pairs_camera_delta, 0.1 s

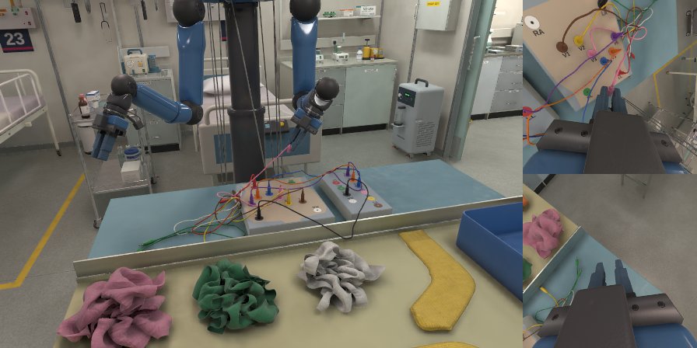R -482 -56 1047, -27 95 -13, -86 -19 47, 21. L 104 -97 1203, -51 83 24, -82 -55 16, 10. Base. Camera 630, -3 -91 -42

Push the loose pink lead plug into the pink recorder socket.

R: position x=+0 y=+0 z=+0 | L: position x=+50 y=+2 z=-11 rotation rx=-6.6 ry=+2.9 rz=+0.3 grip=-10 | base forward=+0 left=+0 turn_left=+0.0
